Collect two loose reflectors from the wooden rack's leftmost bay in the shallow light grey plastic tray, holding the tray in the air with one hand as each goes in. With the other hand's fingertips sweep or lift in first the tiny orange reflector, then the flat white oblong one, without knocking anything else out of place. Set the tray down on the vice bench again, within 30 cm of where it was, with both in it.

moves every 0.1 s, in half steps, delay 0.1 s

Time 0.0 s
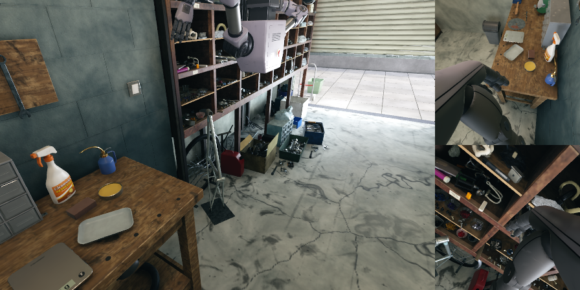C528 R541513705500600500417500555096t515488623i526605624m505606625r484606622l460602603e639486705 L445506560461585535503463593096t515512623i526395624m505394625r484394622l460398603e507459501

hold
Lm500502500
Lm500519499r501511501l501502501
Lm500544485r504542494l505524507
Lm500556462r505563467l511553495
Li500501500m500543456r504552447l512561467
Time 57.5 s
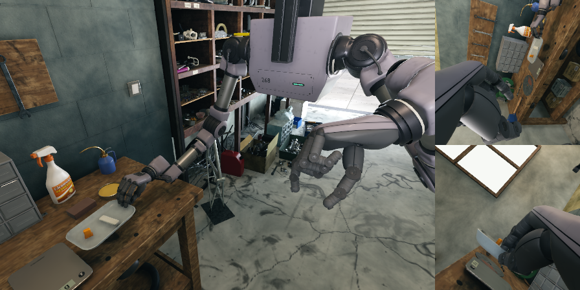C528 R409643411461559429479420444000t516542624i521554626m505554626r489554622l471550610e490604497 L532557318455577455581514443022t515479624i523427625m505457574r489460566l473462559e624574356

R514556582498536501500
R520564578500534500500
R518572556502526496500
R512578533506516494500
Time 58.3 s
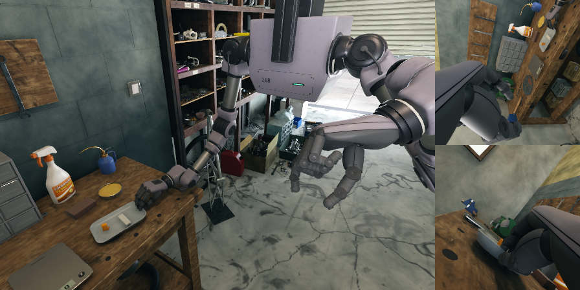C528 R412669432447567448457426448000t516542624i521554626m505554626r489554621l471550610e502606501 L532557318455577455581514443022t515479624i523427625m505457574r489460566l473462559e624575357

R502510499506500494500
R500508500505500497500
hold
hold
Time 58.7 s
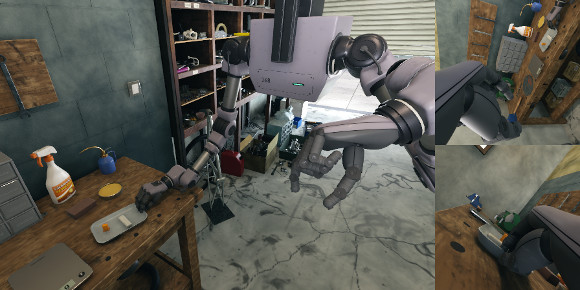C528 R412671432450571451454430445000t516542624i521554626m505554625r489553621l471550610e502606501 L532557318455577455581514443022t515479624i523427625m505457574r489460566l473462559e624575357

hold
Rt501511496i499489496m500498499r500499499
Rt501500500i500499500m500499500r500499500
Rt500499500i500501500m500501500r500501500l500501500
hold
Rt500499500i500501500m500501500r500501500l500502500
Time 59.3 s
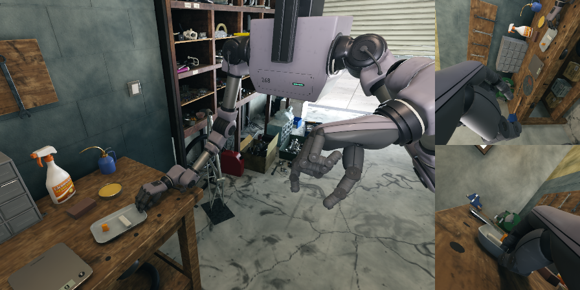C528 R412671432450571451454430446000t516540624i521556626m505555626r489554621l471550610e502606501 L532557318455577455581514443022t515479624i523427625m505457574r489460566l473462559e624575357

Rt500499500m500502500r500502500l500502500
Rt500494500i500504499m500505500r500505500l499505500
Rt499489500i501509498m500508499r499508500l498509500
Rt499483500i501511499m500510500r499509500l496518500
Rt499478500i501511500m500511500r499510500l497513500
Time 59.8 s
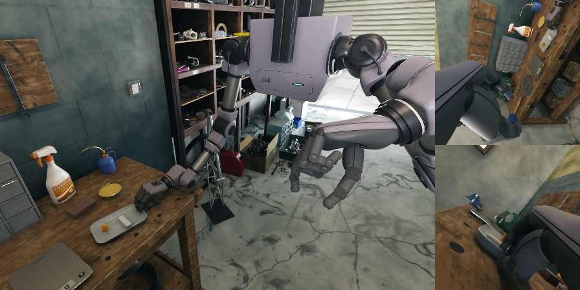C528 R412671432450571450455429446009t516537623i522562625m505561625r488561621l470558610e502606501 L532557318455577455581514443022t515479624i523427625m505457574r489460566l473462559e624575356

R501504502502500499500t499475500i501508500m500509500r499510500
Rt499474501i500505500l499506500
Rt498475502
Rt498475503m500501500
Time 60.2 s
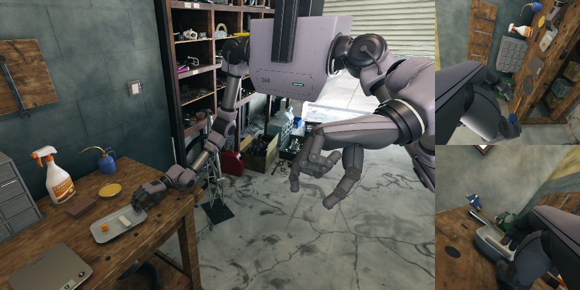C528 R411670431449571450455429446028t516528621i523572625m505572625r487572621l467571610e502606501 L532557318455577455581514443022t515479624i523427625m505457574r489460566l473462559e624574357

R507512507t498475502
Rt498474502
R508514509t498474502
R509514511t497474502
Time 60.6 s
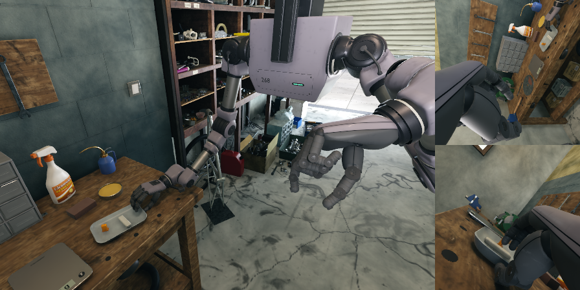C528 R411669431449570450455429446033t516524622i523572625m505572625r487572621l467573610e502606501 L532557318455577455581514443022t515479624i523427625m505457574r489460566l473462559e624575357

R509514511
R509512511t497475501
R509508511
R510498515
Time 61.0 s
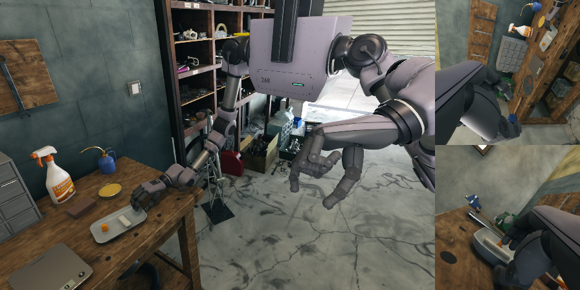C528 R411668431450570450455429446035t516522623i523572625m505572625r487572621l467573610e502606502 L532557318455577455581514443022t515479624i523427625m505457574r489460566l473462559e624575357

R510486519502502499500t497478500
R510474522t498482500
R501462531501502502500t499489500
R485452543499504503500t500502500
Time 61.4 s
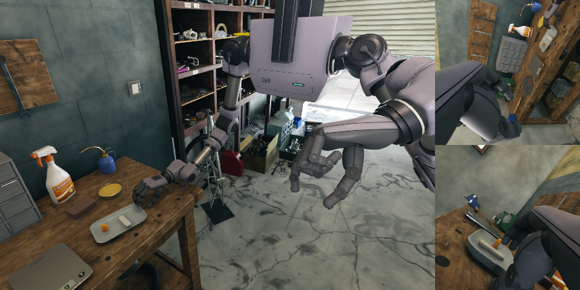C528 R413664435450571451454430446054t513503624i523572625m505572625r487572621l467573610e505606508 L533557318455577455581514443022t515479624i523427625m505457574r489460566l473462559e624575356

R475448550499504503500t502516500
R474450548t502518500
R484454537502498499500t501514500
R495460522501496497500e469466569
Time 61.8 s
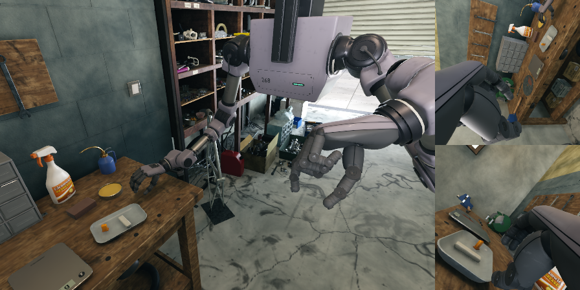C528 R408653444448570452454429447040t515517624i523572625m505572625r487572621l467573610e503602522 L532557318455577455581514443022t515479624i523427625m505457574r489460566l473462559e624574356

R503472508501496497500t500503500e472474552
R504488499
hold
hold
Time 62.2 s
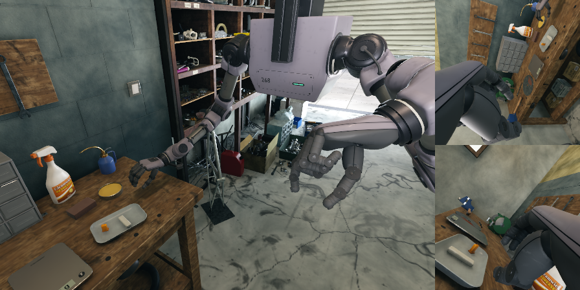C528 R408649446450571451454430445036t515521624i523572625m505572625r487572621l467573610e498597532 L532557318455577455581514443022t515479624i523427625m505457574r489460566l473462559e624574357

hold
hold
R500500500500500500500
hold
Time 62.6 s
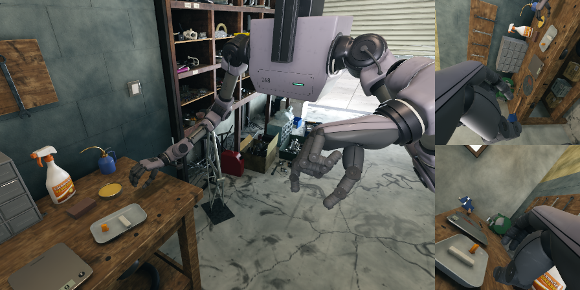C528 R408649446450571451454430445036t515521624i523572625m505572625r487572621l467573610e498597532 L532557318455577455581514443022t515479624i523427625m505457574r489460566l473462559e624574357

hold
hold
hold
hold
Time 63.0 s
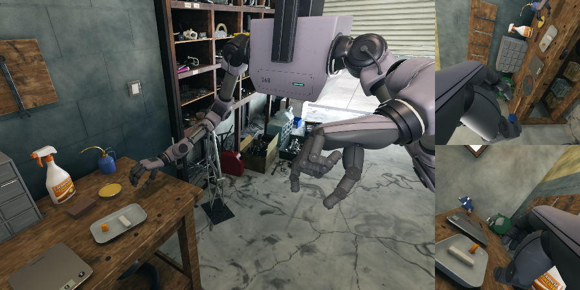C528 R408649446450571451454430445036t515521624i523572625m505572625r487572621l467573610e498597532 L532557318455577455581514443022t515479624i523427625m505457574r489460566l473462559e624574357

done
